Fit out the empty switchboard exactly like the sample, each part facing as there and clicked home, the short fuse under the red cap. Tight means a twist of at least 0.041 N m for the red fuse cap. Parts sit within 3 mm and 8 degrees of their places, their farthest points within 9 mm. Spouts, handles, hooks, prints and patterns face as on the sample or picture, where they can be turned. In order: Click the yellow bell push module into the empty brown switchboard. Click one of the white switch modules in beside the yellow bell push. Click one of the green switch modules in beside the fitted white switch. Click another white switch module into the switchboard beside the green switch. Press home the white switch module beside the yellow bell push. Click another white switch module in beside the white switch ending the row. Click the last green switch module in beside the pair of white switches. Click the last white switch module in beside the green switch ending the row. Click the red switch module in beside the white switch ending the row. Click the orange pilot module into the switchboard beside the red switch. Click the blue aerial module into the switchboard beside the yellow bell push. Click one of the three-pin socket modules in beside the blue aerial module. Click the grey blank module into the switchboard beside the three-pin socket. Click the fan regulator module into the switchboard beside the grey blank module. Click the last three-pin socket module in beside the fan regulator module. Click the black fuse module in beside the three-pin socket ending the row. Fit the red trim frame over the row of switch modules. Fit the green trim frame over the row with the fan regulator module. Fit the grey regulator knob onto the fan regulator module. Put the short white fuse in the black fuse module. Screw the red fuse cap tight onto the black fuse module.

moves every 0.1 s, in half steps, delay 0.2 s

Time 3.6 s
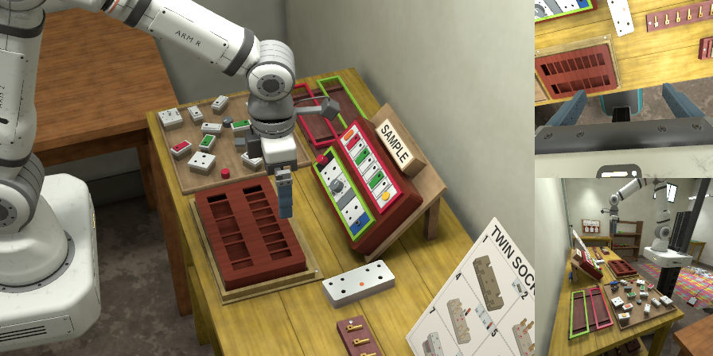C541 R492743516500600500520500402110e411636515

hold
B504500505
B513500518
B522501534
R504502505 B526501545
B522500543
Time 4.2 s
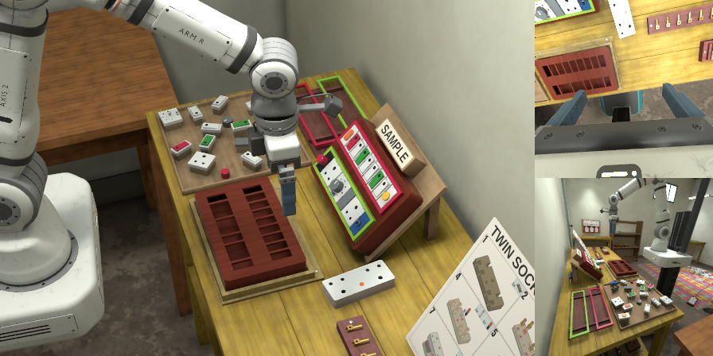C541 R494742519500600500521500402110e413636516

B512501530
hold
R497498497
hold
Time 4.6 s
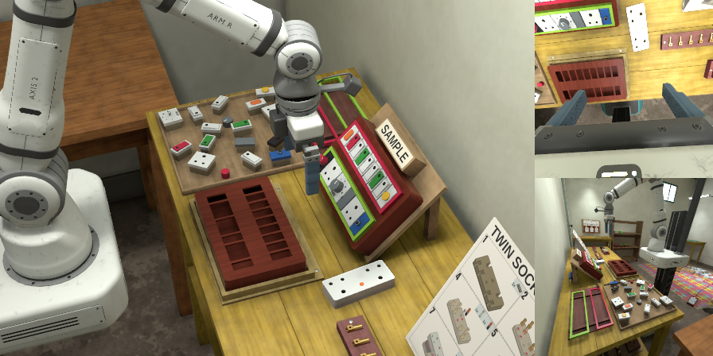C541 R501743530499600500529500404110e421636521

hold
hold
R499500498
hold
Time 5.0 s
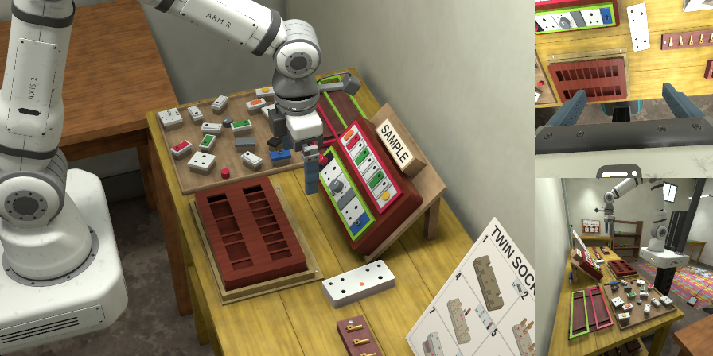C541 R501742530500600500529500404110e421636521

hold
hold
R499500503500500500460 B500500500
R498500513500496500460
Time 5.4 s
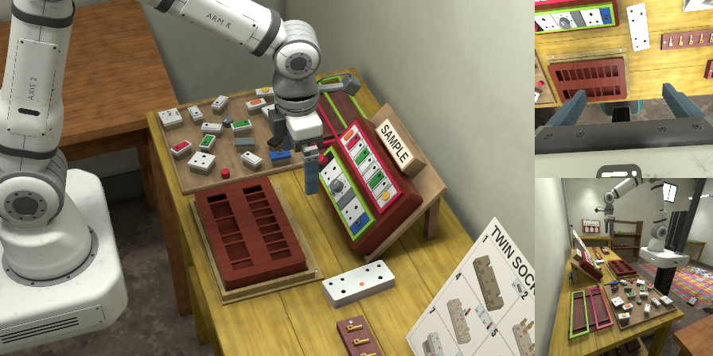C541 R501743530500600500529500404110e421636521

R495500531500490500460
R489500569500480500461
R484498606500470500500
R480498633500462500500
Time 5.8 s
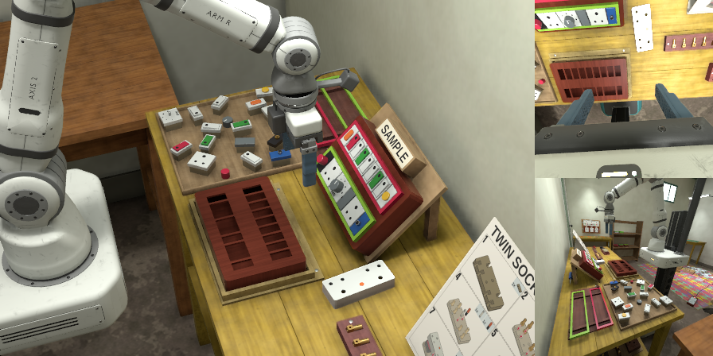C541 R500743534500600500533500406085e421636521

R479500642500458500500
R478500644502458499500
R478500646502458499500
R478500646503458501500
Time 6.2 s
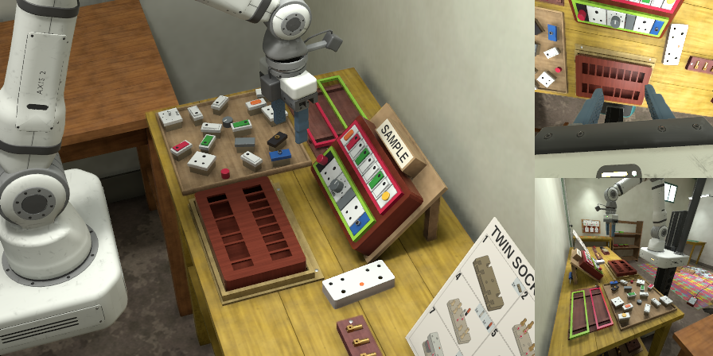C541 R497743560500600499556499417060e421636528

R478500646501458502500
R478502646503458501500
R478512646502456499500
R480538645502456499500
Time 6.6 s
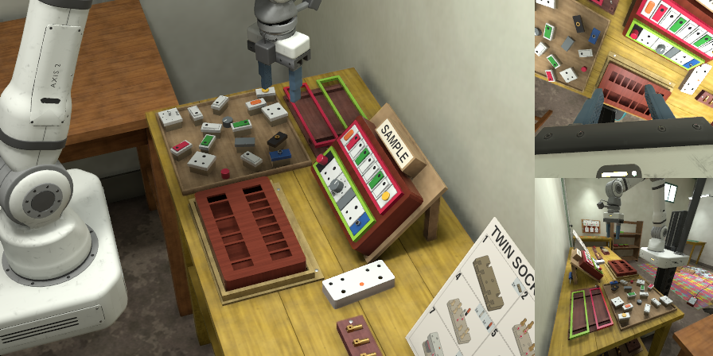C541 R493743589499600499578500437060e425639539

R481566647500458500500
R481588647502458499500
R479598648502458499500
R478600646503458501500
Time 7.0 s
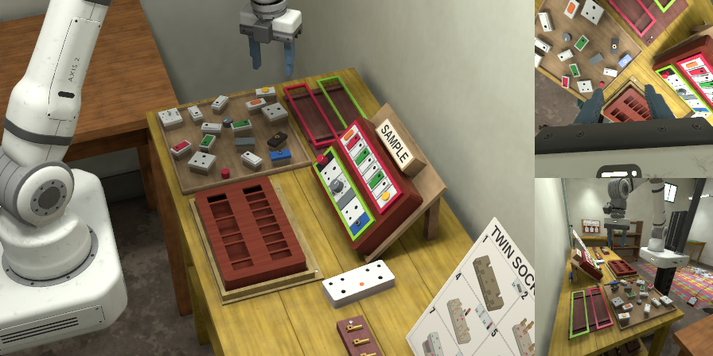C541 R489751618500600499593500462060e430647556

R481600647503458501500
R481600647502458499500
R480600643502458499500
R482600624502464499500
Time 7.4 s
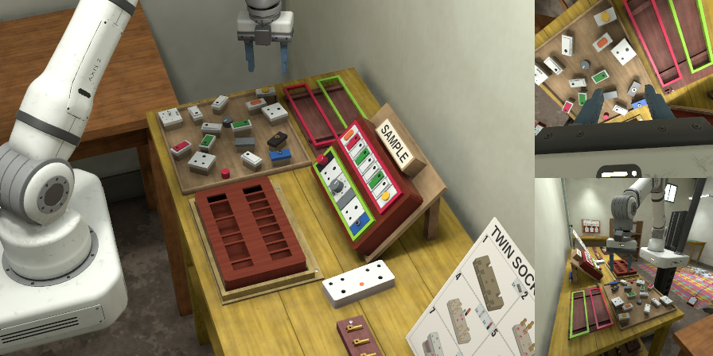C541 R485771646499600499600501490060e436665577

R488594597502472499500
R493572557502484499500
R500544525
R502518506502498499500
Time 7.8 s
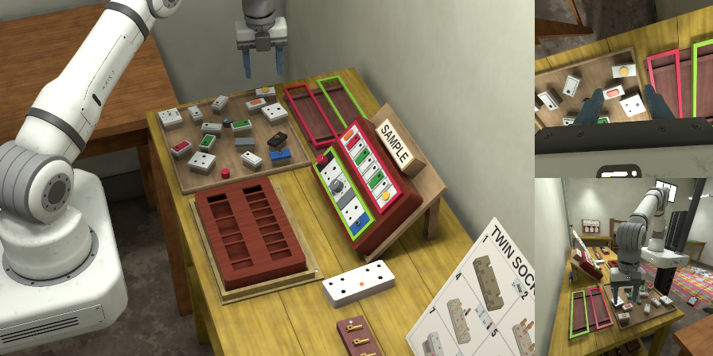C541 R481790669499600499599501513060e438689595

R502506499
hold
hold
hold
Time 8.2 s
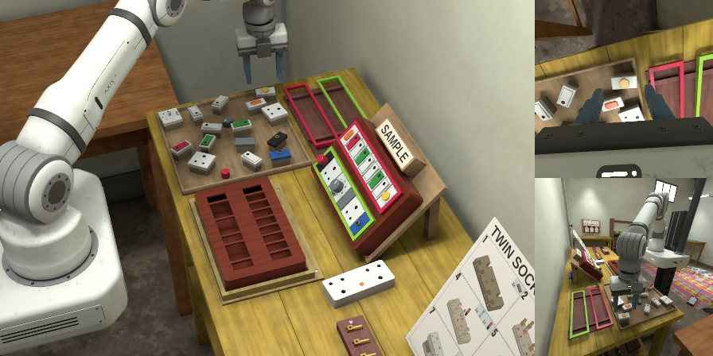C541 R481794671500600499599500515060e439695598

hold
R501508502
R501518504
R501528504
R501532502
R500532500
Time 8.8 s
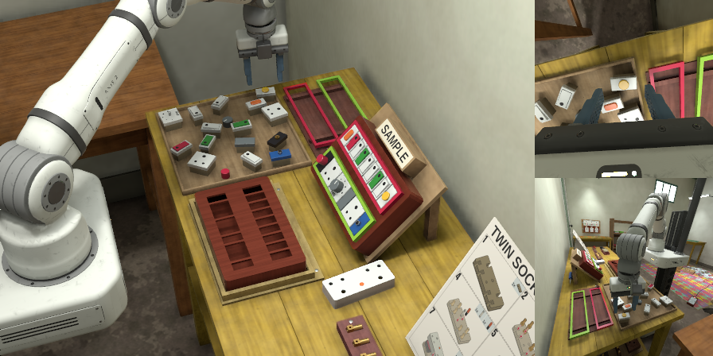C541 R482796671500600500599500515060e439696598

R500528500
R500520500
R500510500502500499460
R498502501500500500460
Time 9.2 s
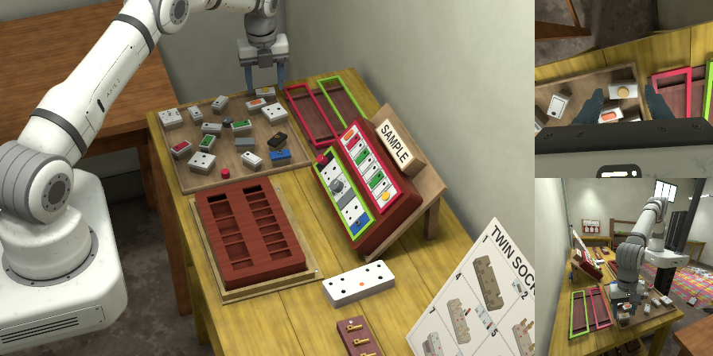C541 R482802671500600499599500515060e440700600

R498500501500500500460
R500500500500500500460
R499500498500500500460
R501500497500500500490
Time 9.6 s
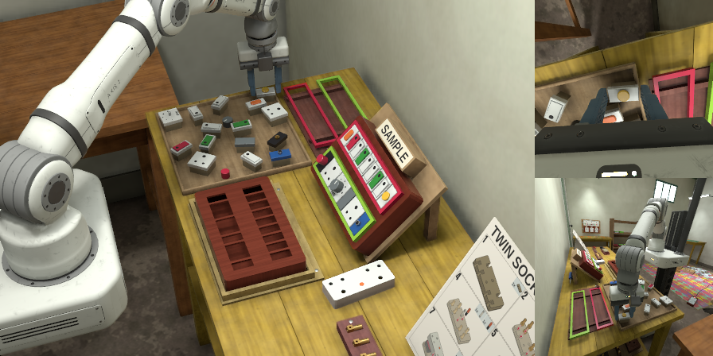C541 R482804671500600500599500515044e440701600

R500498500500500500490
R500488500500500500490
R500470500
R500438500
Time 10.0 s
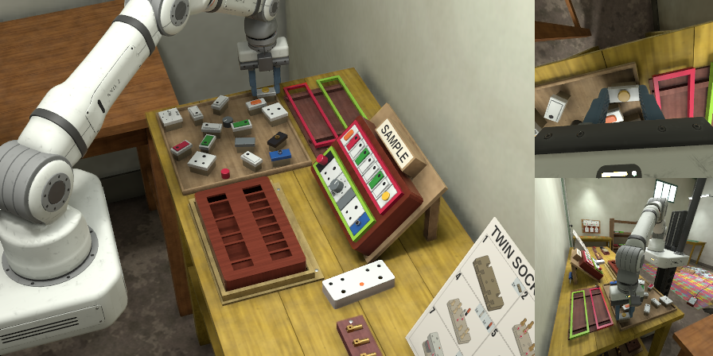C541 R482803671500600500599500515042e440701600

R501416496
R501420479
R503442453
R506470416500498500500
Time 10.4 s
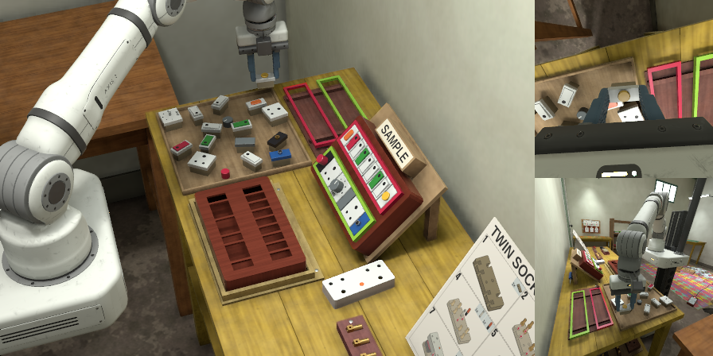C541 R482791671500600500599500515042e439695598

R509488386500496500500
R509498367500496500500
R510500364498496501500
R510500364498496501500
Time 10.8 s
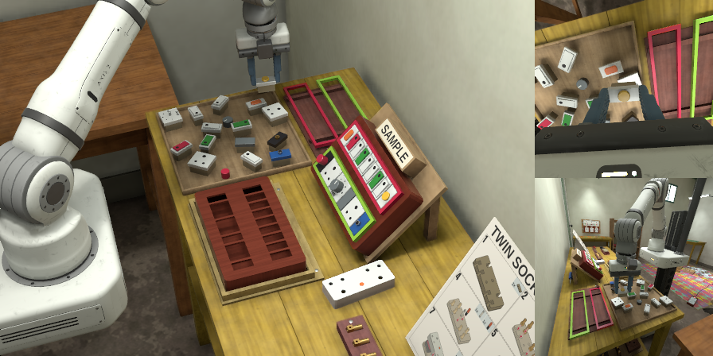C541 R483785653500600501599500517042e438679589

R509500362498496501500
R509500362498496501500
R508500365498496501500
R510500364498496501500
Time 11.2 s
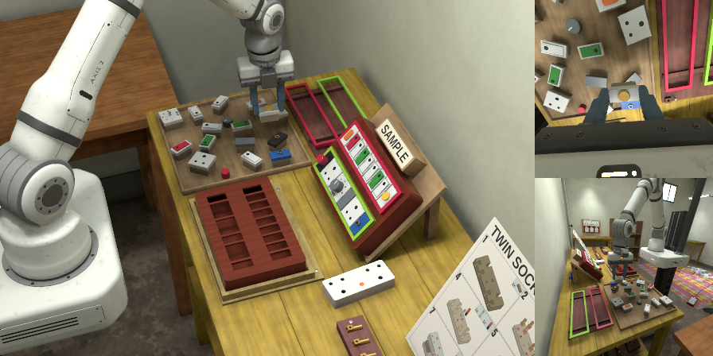C541 R485785626500600500598500519042e439665575

R510500364500494500500
R509500362
R510500364497496499500
R510500364497496499500
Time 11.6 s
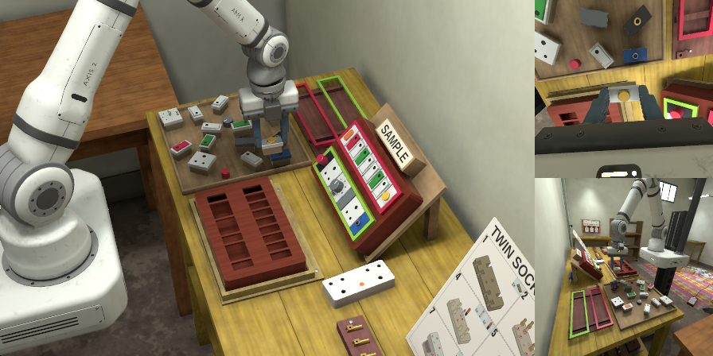C541 R486785598499600501597500523042e441656561

R510500364498496501500
R510500364498496501500
R510500364498496501500
R510500364500496500500
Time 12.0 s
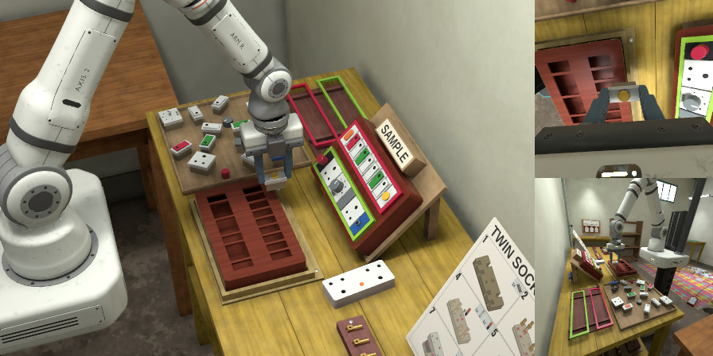C541 R488785571499600501597500525042e442650547

R511500368499496498500
R511508385497496499500
R509514411
R506518448498498501500
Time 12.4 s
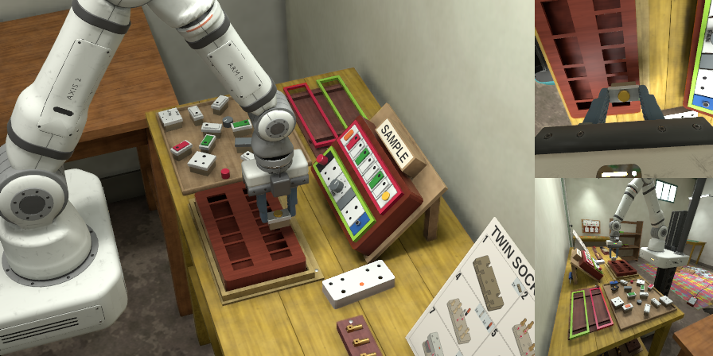C541 R489785545500600501596500528042e443647533

R503514478
R501508496
hold
hold
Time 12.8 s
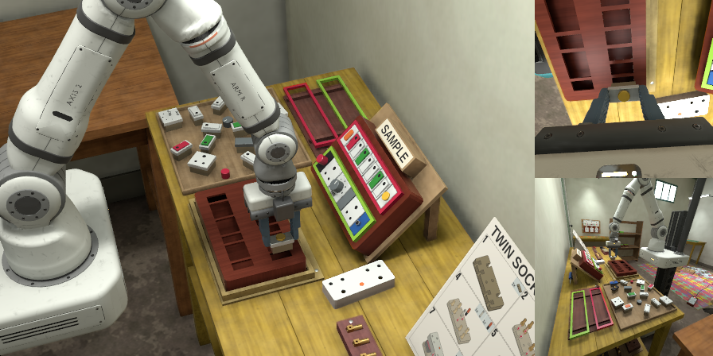C541 R490789535500600500596500529042e446648527

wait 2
R499510503
R499520503
R499522503
R501518502
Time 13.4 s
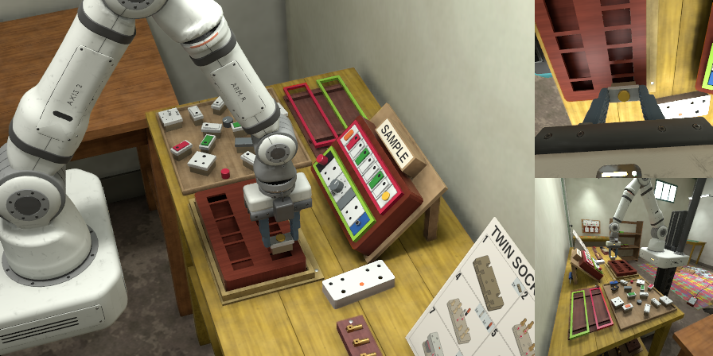C541 R490789535500600500596500529042e446648527

R498518501
R500522500
R502530499
R500534500
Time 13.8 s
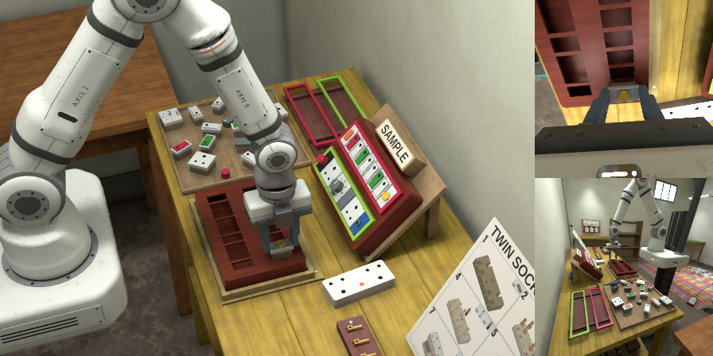C541 R490793536500600500596500529042e450650528

R500524500
hold
R500512500
hold
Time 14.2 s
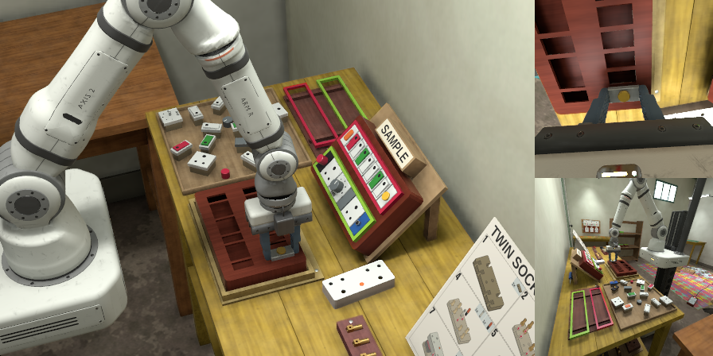C541 R490798536500600500596500529042e453653529

hold
R500524500
R500534500
R500536500
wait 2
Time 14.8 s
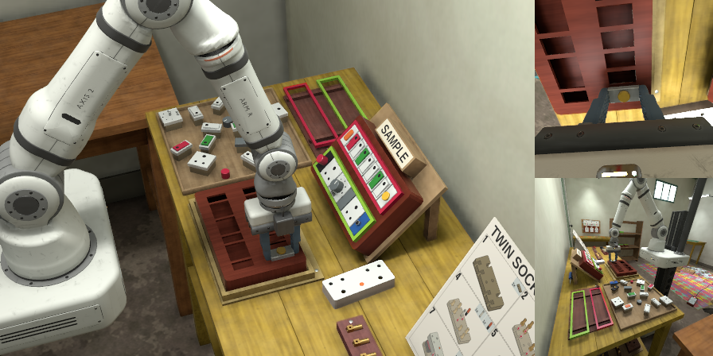C541 R490798536500600500596500529043e454653529

R500540500
R500544500
R504502501
hold
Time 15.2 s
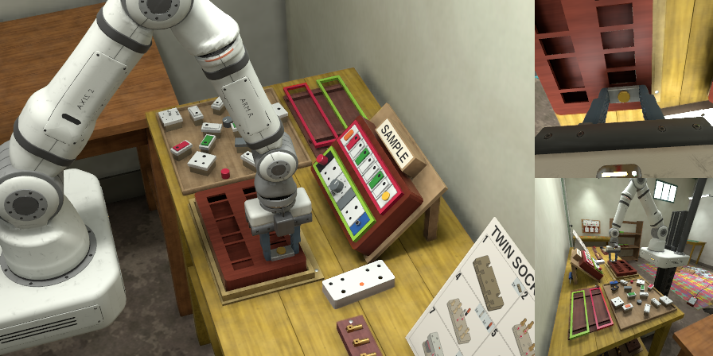C541 R490798536500600500596500529042e454654529

hold
hold
hold
R504502501500500500510
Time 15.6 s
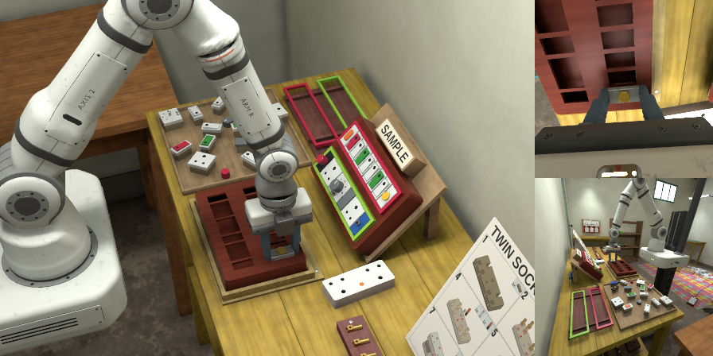C541 R490798536499600500596501529042e453654529

R504500501500500500508
R504490501
R500478500
R496464506500502500500
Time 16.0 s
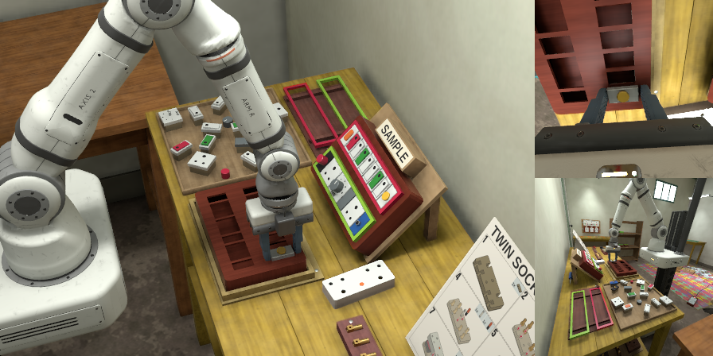C541 R491798536499600500596501529052e453653529

R490460516500506500509
R478472549500518500500
R463488586500530500500
R452498617500542500500
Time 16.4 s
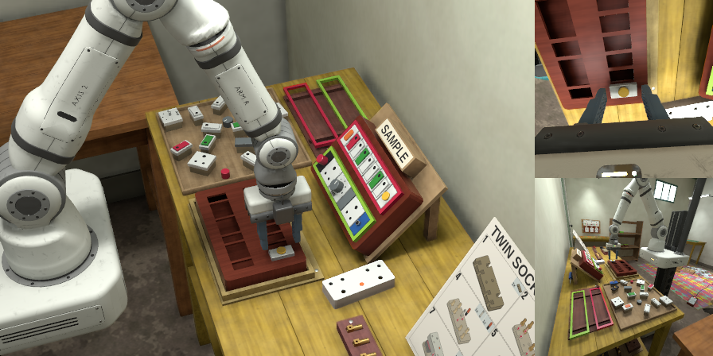C541 R490791538499600500596501526050e449650529

R446500631500546500500
R442500637502550499500
R441500640502550499500
R441500640503550501500
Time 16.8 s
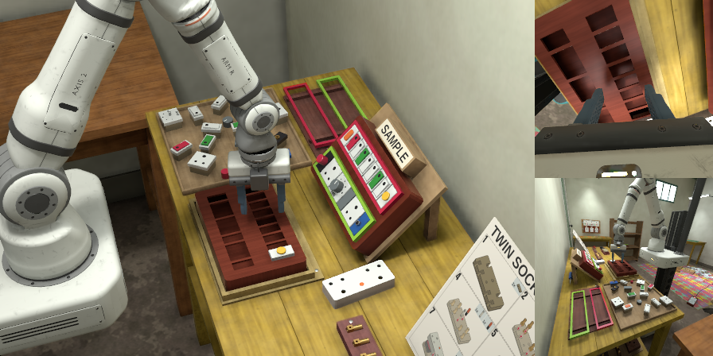C541 R480790561500600499600500498059e443648540

R441500640501550502500
R441500640501550502500
R441500641503550501500
R443500641503550501500
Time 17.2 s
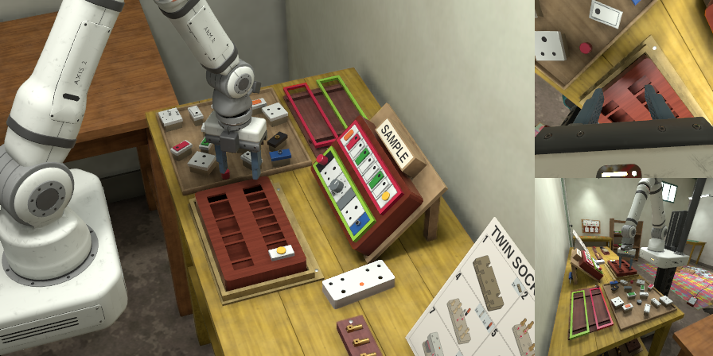C541 R469790588500600499593500464059e436650555

R442500639503550501500
R441500640500550500500
R441500640500550500500
R441502640501550502500
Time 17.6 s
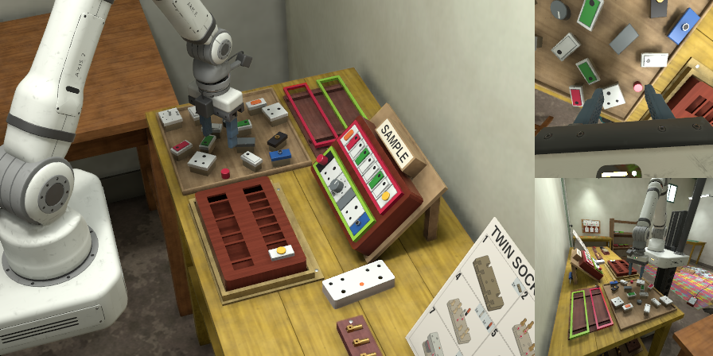C541 R458790616500600500576500435059e429654570

R444506636503548501500
R453520619503542501500
R464532594502534499500
R478534556500520500500
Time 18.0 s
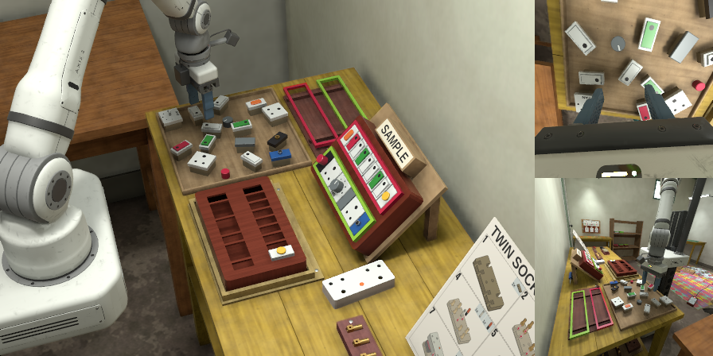C541 R446791643500600500550500413059e422662583

R491524524
R499512504503502501500
hold
hold
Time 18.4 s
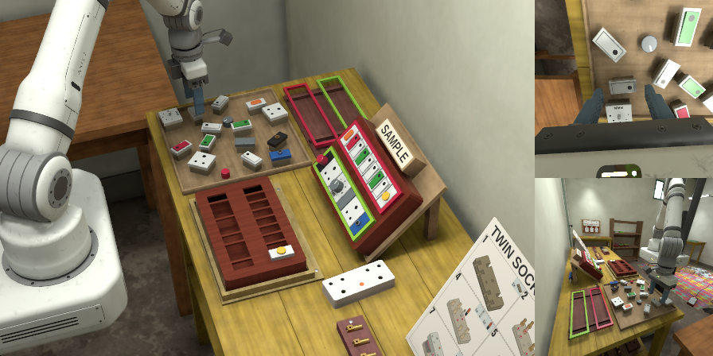C541 R442797653500600499539499408059e419671592

hold
R497510499500498500500
R496520499500496500500
R496526501
R498522501
